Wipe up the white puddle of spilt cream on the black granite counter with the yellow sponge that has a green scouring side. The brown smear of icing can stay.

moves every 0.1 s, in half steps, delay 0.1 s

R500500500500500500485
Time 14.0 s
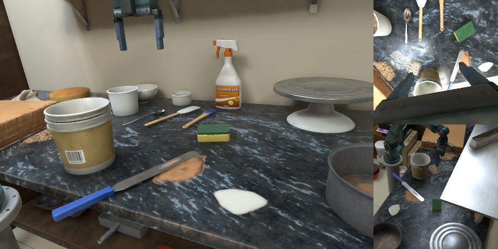C521 R473509428500600500591500459110

R504500499500504500500
R512502499500508500500
R522506498502516499500
R531508498504524499500
R539510498503530497500
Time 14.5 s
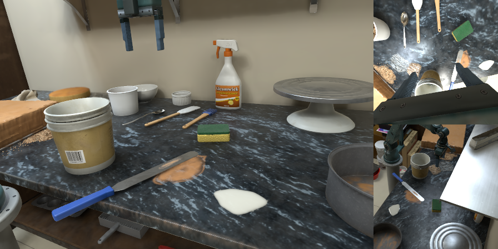C521 R476509428500600501587500451095

R545514498503534497500
R547520497503536497500
R548524495503538497500
R546526496503536497500
R546530496501536498500
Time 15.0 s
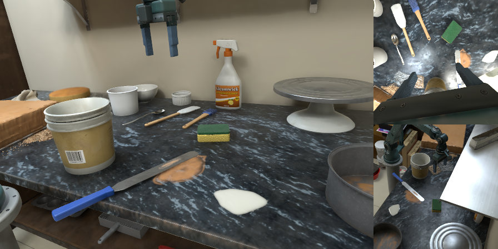C521 R487514427503600503568500427095

R547534497501536496500
R549540497503536495500
R548544495503536495500
R548552495501538498500
R546556496501536496500
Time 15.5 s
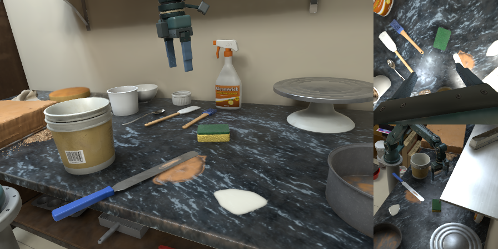C521 R500524426507600503541500409095

R548562495501536496500
R546568496501536496500
R546574496501536496500
R544576494501534496500
R542578495501532496500
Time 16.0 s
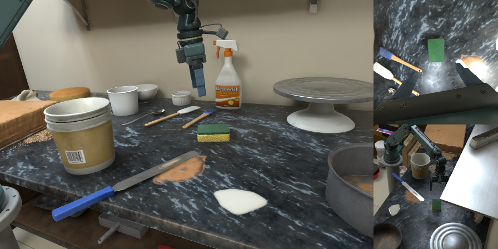C521 R512541425511599501509500400095

R534568497501526496500
R524552498499518496500
R514530498499510498500
hold
hold
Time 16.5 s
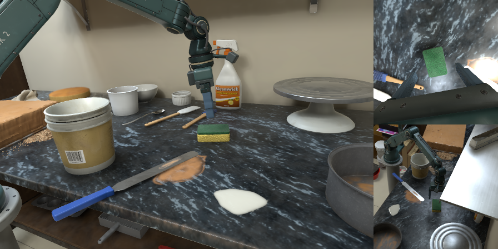C521 R519555424514599499492500400095

hold
R500502500
R501512502
R502526501
R504542501
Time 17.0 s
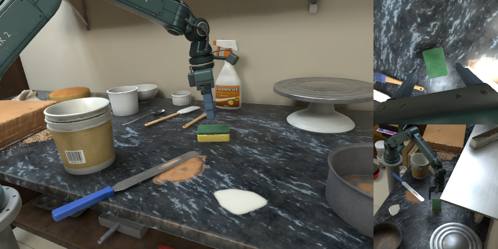C521 R519556424514599499492500400095

R506554498
R506558500
R506556500
R504546501
R504532499
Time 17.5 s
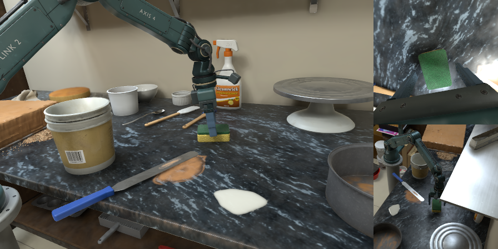C521 R520570424514599499492500400095

R502516499
hold
hold
R500500500500500500460
R500500500500500500460
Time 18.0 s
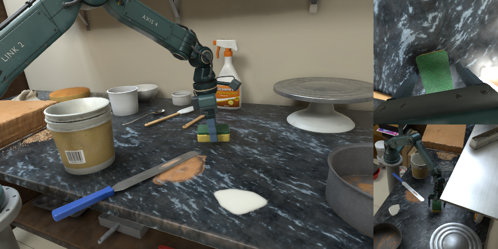C521 R521573424514599499492500400095

R500500500500500500460
R500500500500500500461
hold
hold
hold
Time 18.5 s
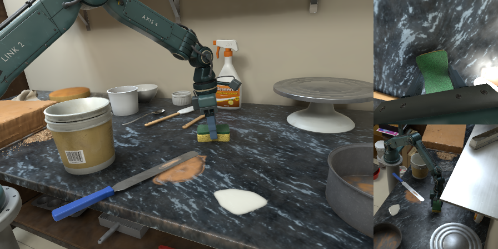C521 R521573424514599499492500400046

hold
hold
hold
R500488494
R502474483
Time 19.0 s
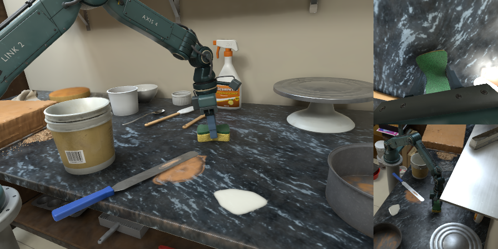C521 R521573424514599499492500400045

R502458462
R501452444
R504452422
R506464409
R507480398
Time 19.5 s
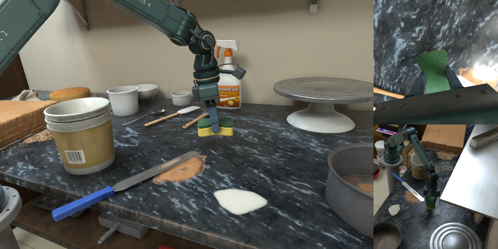C521 R521562410514599499492500400045

R506492395500500500500
R504498393
R504500393
R504500395
R506500395
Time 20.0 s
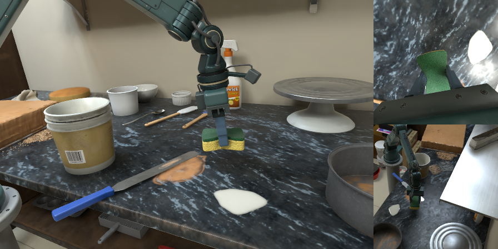C521 R523561383514599499492500400045

R506502395
R506506395
R505516397
R504528401
R503544418
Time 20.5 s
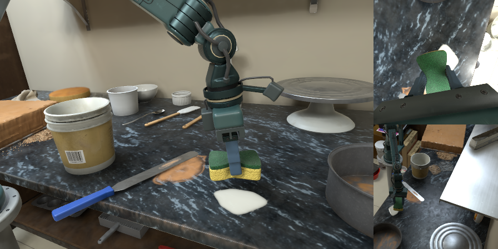C521 R524563356514599499492500400045

R503550437
R503548458
R501536475
R499520490
hold
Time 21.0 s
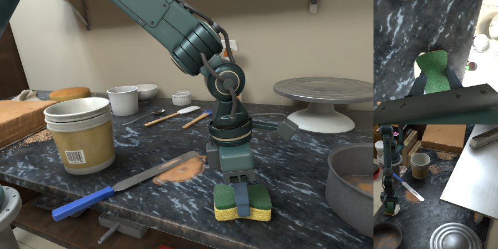C521 R525573344514599499492500400045

R499504498
hold
R502502499
R515504502
R529504509
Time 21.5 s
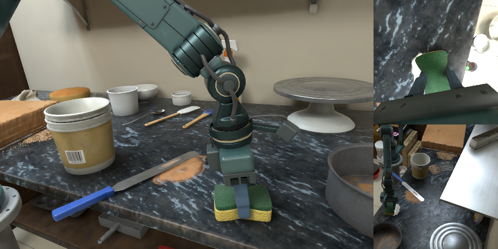C521 R525573344514599499492500400045

R534504526
R526504543
R508504554
R490502553
R467502540
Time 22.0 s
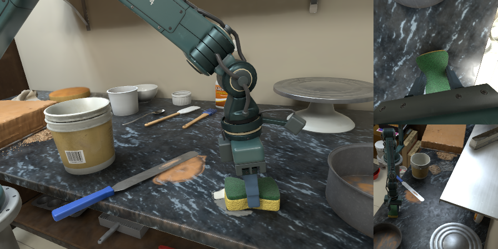C521 R531574352514599499492500400045

R454504521
R451504497
R456502475
R472502458
R493504450
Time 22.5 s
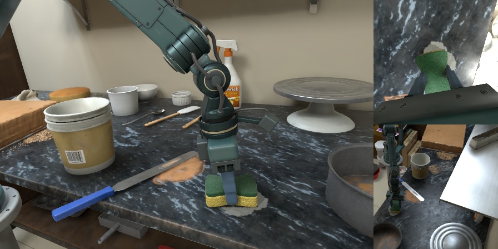C521 R521574352514599499492500400045

R518504452
R536502463
R545502490
R544502515
R529502538
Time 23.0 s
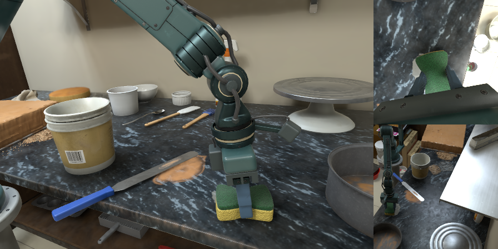C521 R527574345514599499492500400045

R509502549
R486500547
R466494536
R463476537
R474458549
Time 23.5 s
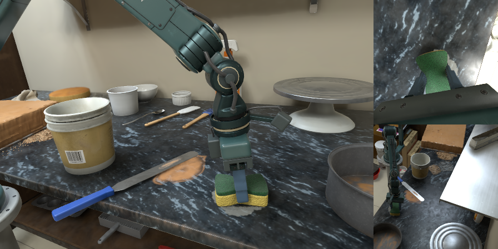C521 R525573354514599499492500400045

R492450562
R503456570
R509466562
R508478543
R504490524
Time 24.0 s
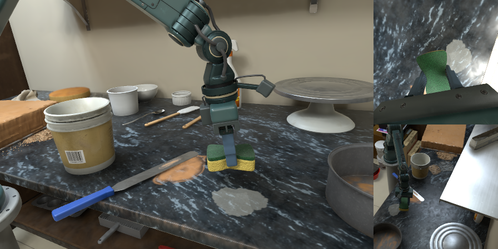C521 R524562369514599499492500400045

hold
hold
R500500500
R501500502
R500500515
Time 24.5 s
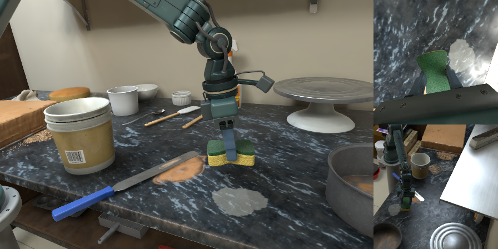C521 R525562371514599499492500400045

R498500532
R494498555
R494498576
R495496595
R493498604
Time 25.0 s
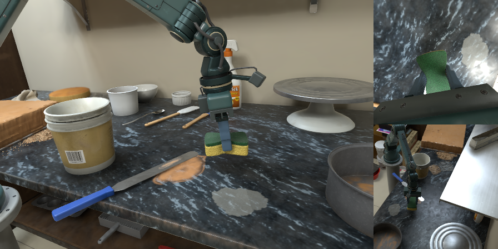C521 R524561384514599499492500400045

R492498608
R492500606
R493510604
R495522601
R494538585
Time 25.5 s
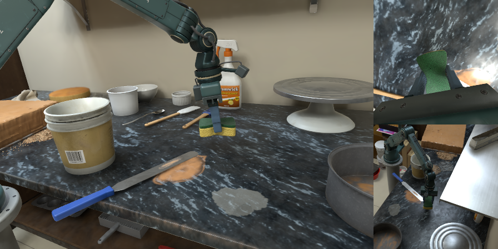C521 R522562411514599499492500400045

R495548566
R497548542
R498536523500500500540
R501520510500500500540
R499508504500500500540
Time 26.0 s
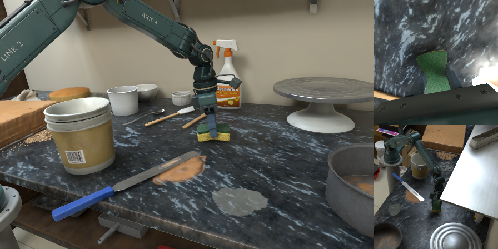C521 R520572424514599498492499400045

R500500500502500499540
R499500498502500499529
hold
hold
hold
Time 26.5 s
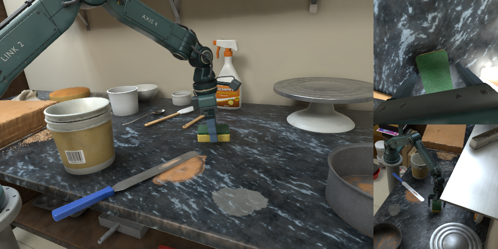C521 R521573424514599499492500400095

hold
hold
R500484500
R498468501
R496446501
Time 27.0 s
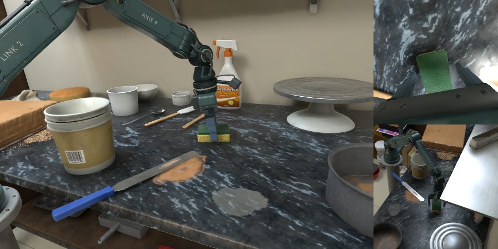C521 R521571424514599499492500400095

R491432498
R486418495
R481414493
R480416489
R480424489
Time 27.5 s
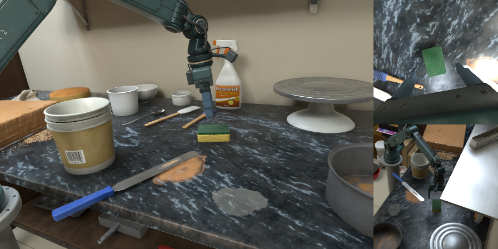C521 R517552423514599499492501400095

R483442492
R488460495
R493480498
R498492499
hold
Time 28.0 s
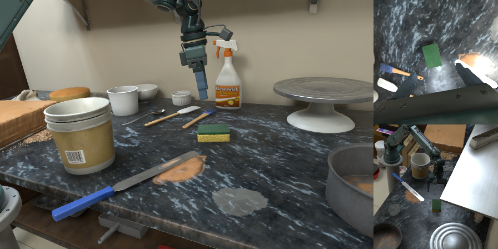C521 R514540421514599499492500400095

hold
hold
hold
hold
hold
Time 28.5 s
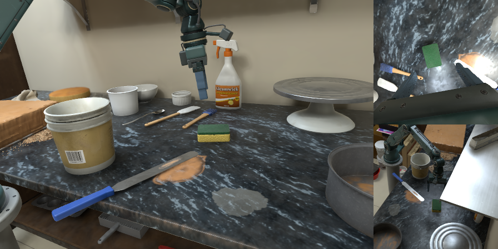C521 R514540421514599499492500400095

hold
hold
hold
hold
hold
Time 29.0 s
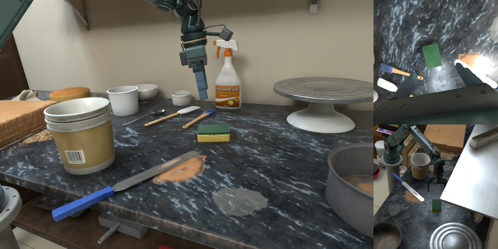C521 R514540421514599499492500400095

hold
hold
hold
hold
hold
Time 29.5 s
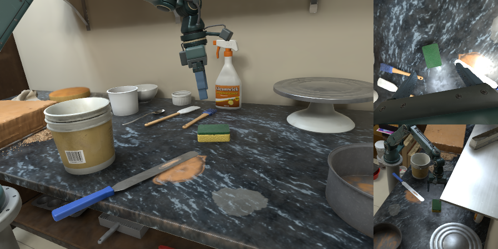C521 R514540421514599499492500400095

done
